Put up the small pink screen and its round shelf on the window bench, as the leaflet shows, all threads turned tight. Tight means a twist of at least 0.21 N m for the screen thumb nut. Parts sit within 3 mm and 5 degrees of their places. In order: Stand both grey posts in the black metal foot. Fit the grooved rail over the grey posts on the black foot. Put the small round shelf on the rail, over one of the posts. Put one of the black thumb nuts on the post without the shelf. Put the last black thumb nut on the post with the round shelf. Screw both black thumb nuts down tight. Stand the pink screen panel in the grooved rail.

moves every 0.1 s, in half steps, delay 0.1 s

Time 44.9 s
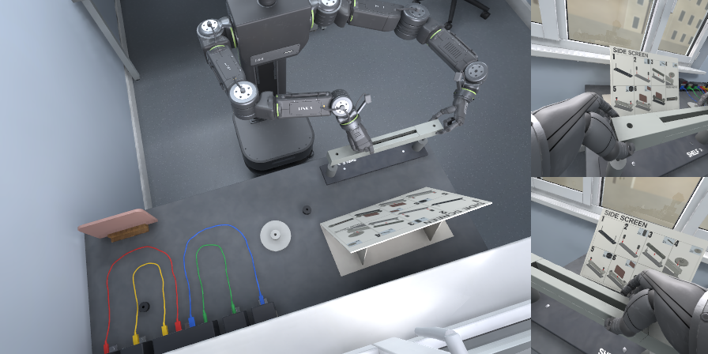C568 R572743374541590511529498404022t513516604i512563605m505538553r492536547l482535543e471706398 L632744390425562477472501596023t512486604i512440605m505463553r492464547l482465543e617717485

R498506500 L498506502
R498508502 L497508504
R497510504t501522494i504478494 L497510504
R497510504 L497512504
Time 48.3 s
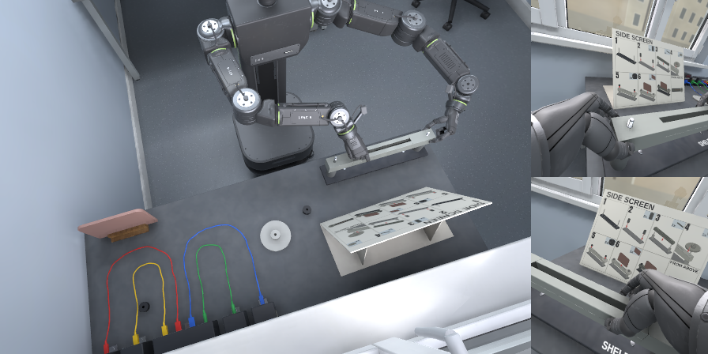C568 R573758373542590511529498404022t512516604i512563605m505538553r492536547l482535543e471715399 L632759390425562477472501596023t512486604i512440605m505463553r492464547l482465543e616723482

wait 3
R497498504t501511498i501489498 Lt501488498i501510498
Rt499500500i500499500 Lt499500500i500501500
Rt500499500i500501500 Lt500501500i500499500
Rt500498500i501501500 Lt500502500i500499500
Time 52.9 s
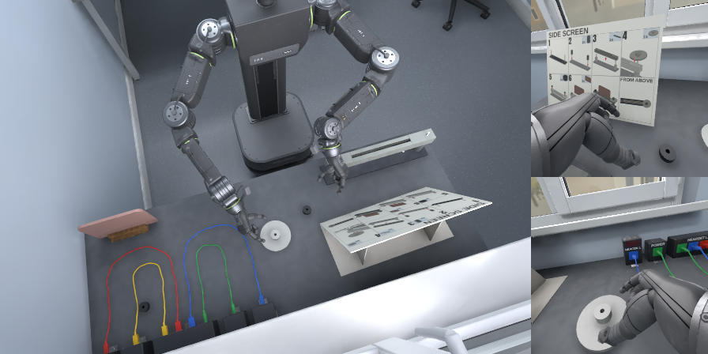C568 R481770309575566492489500401045t513500605i512579606m505537562r492534555l482533550e412728399 L537758342468584456419499558044t513499604i513423605m505463562r492467555l482467550e584714434

L429590469503486495500e394544458
L449568479501490496500
R502498502500500500500 L469542490500494498500
hold
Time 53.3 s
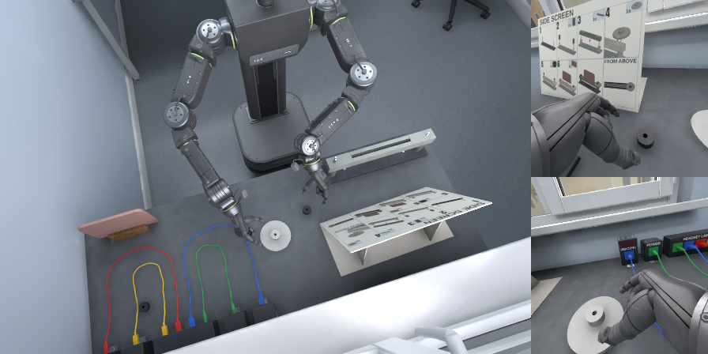C568 R479771308575566491488500401045t513500605i512579606m505537562r492534555l482533550e413729400 L527771337473586456415500552044t513499604i513423605m505463562r492467555l482467550e568721427

hold
hold
R501496504
hold
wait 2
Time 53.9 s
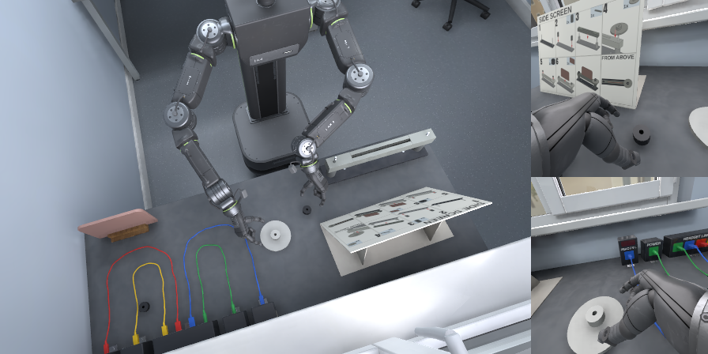C568 R479771308575566491488500401045t513500605i512579606m505537562r492534555l482533550e413729400 L525773337474586455414500551044t513499604i513423605m505463562r492467555l482467550e565723426

hold
hold
R501498504
L504498501
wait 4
R518508504t500504500i501497500 L495510495t500495500i500505500
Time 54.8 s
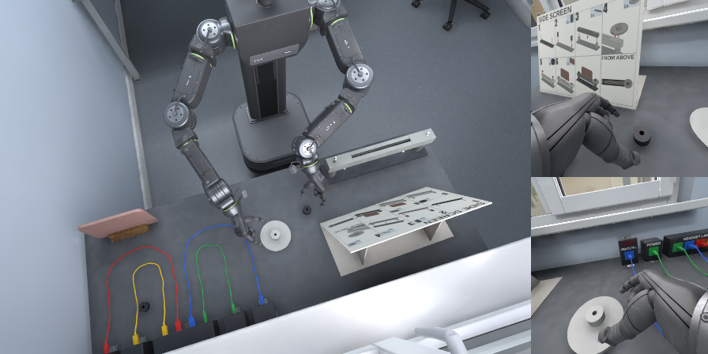C568 R479771308575566491488500401045t513500605i512579606m505537562r492534555l482533550e413729400 L526772337474586456414500551044t513499604i513423605m505463562r492467555l482467550e565723426

R534520503 L490520488
R551532502t500504500i500497500 L486532479t500495500i500505500
R555536501t500504500i500497500 L483536474t500496500i500505500
R551534500t500504500i500497500 L483534474t500496500i500505500
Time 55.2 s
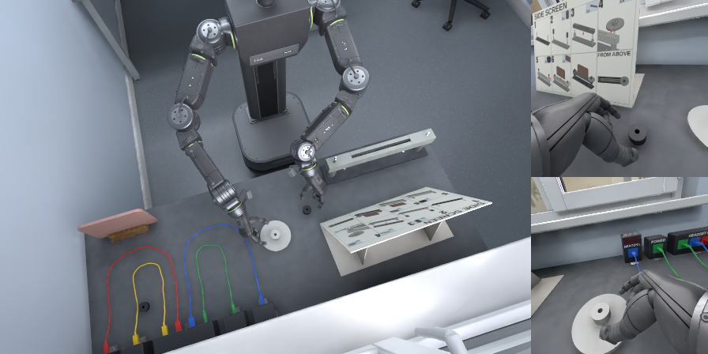C568 R484774307575566491488500401040t513504605i513576606m505537562r492534555l482533550e416730399 L524776334474586456414500551036t513494604i513428605m505463562r492467555l482467550e562724425

R543528501i500497500 L486528479500500500500i500505500
R530518502t500503500i500497500 L491518486t500496500i500505500
R520510502t500503500i500497500 L493512492t500496500i500505500
Rt500503500i500497500 Lt500496500i500505500
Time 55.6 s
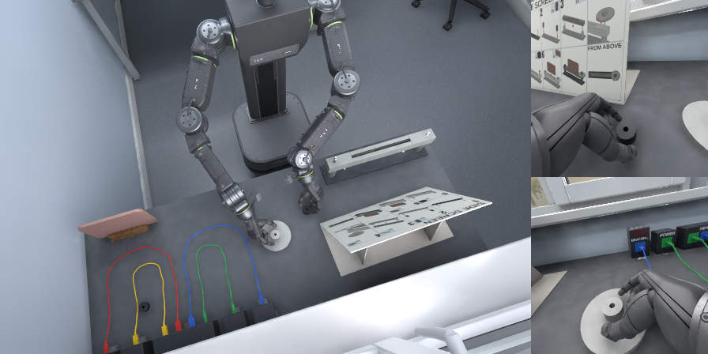C568 R490779307575566491488500401034t513508605i513572606m505537562r492534555l482533550e422733398 L522780331474586456414500551028t513490604i513435605m505463562r492467555l482467550e555727424

Rt500504500i500497500 Lt500496500i500505500
Rt500504500i500497500 Lt500496500i500505500
Rt500504500i500496500 Lt500496500i500505500
Rt500504500i500495500 L502498502t500496500i500505500
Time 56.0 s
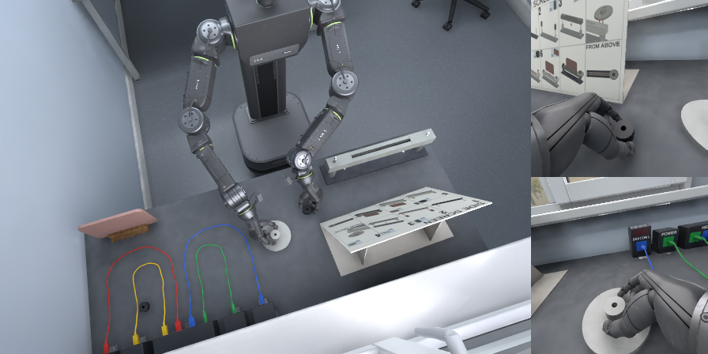C568 R491779307575566491488500401028t513512605i513568606m505537562r492534555l482533550e424734397 L522781330474586456414500551021t513485604i513441605m505463562r492467555l482467550e554728424

Rt500504500i500495500 Lt500496500i500505500
Rt500504500i500494500 Lt499500500i500501500
Rt500504500i500494500 Lt500493499i501507498
Rt500504500i500493500 Lt501486497i502514496m500500497r500500498l500500498
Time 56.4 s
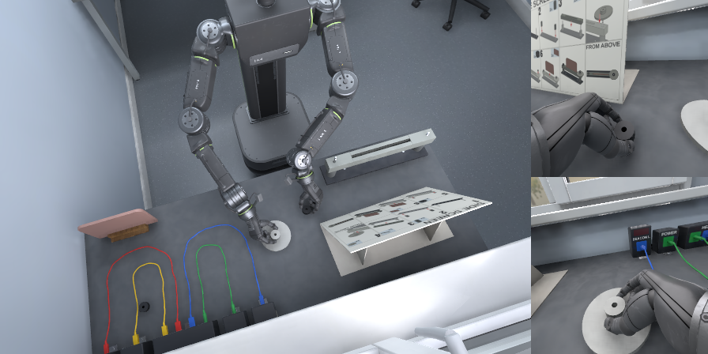C568 R491779307575566491488500401020t513517605i513562606m505537562r492534555l482533550e424734397 L522781330474586456414500551018t513484605i513443606m505463562r492467555l482467550e554728424

Rt500501500i500498500 Lt502481495i503518494
Rt500506499i501492498 Lr500500497l501500498
Rt501513497i502486496m500500497r500500497l500500498 Lt501481495i502518494m500500497l501500498
Rt501519495i502481494l501500498 Lr500500498
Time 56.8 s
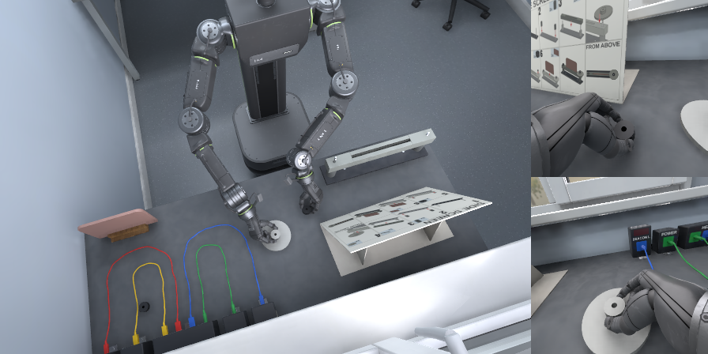C568 R491779307575566491488500401018t513517605i513560606m505537562r492534555l482533550e424734397 L522781330474586456414500551015t513482604i514444605m505463559r492467553l482467548e554728424

Lm500500497r500500498l500500498
Rt501519495i502481494m500500497r500500498l501500498
R501498504r500500498 Lt502482495m500500498r500500498l500500498
R505480507m500500497r500500498l500500498e497484495 L503480505
R510450510 L505450507m500500498r500500498l500499498
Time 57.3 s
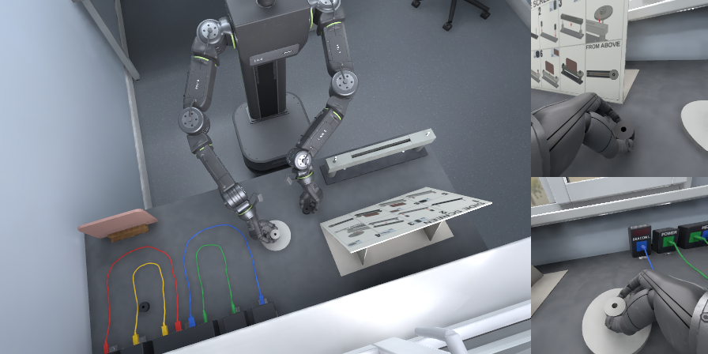C568 R491779307575566491488500401017t513518604i512558605m505537558r492534552l483533547e424734397 L522781330474586456414500551015t513482604i512445605m506463556r492467551l483467546e554728424

R530424525500498500500m500500498r500500498l500500498 L517422518500502500500e545456501
R558414547500496500500 L535404538e576446510
R586418569500494500500m500500498r500500498l500500498 L553398558500504500500m500499499r499499499l500499499e602442521
R602426580500494500500 L567396571500504500500e615430534
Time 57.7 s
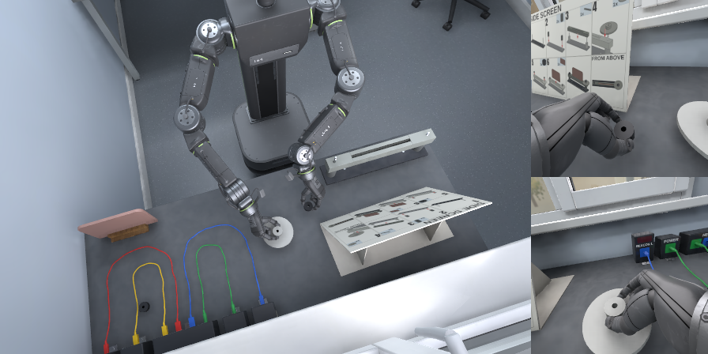C568 R495771309575566492489500401017t512518604i512558605m506537555r492534549l482533545e421728396 L523772332474586456414500552015t513481604i512444605m506463554r492467549l482466544e560723424

R611430586500494500500 L574398579500506500500e616412542
R615434587500492500500m500501499r499501499l500501499 L577400581e607390553
R615434587498492498500 L580406586502506500500r500499499l500499500e600388562
R615436587498492500500 L584410589e595402573
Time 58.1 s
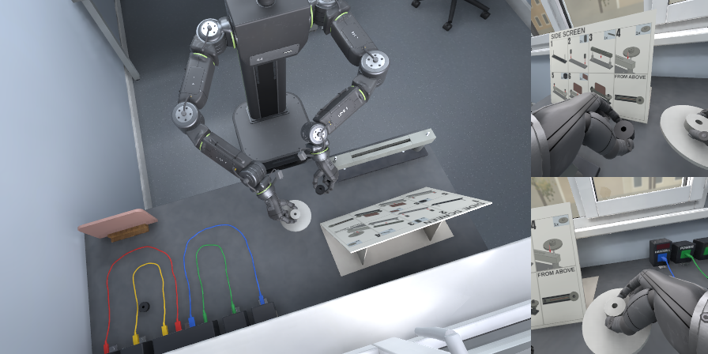C568 R511760322575566494492500400017t512518604i512558605m506537554r492534548l482533544e422725396 L534756343473585456416501554016t513481604i512444605m506462553r491466548l482465543e578710430

R615434587500492500500 L587418594504506501500e593414585
R615436587500492500500r500501499l500501500 L590430596e591432594
R614438589500492500500 L595442602502506500500e591452605
R616438590500490498500 L597456604502506500500r500499500e592478615
